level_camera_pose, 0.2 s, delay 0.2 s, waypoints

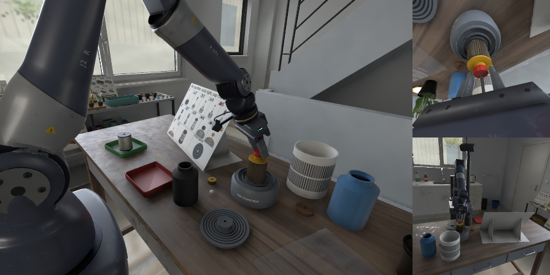R 169 279 551, 44 89 15, -33 1 95, 37. Base. Camera 438, 1 40 92, 100 -3 0
R542570388544589515467501595037 B500500500

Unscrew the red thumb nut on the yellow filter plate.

R542570388545588512474500596043 B501500500
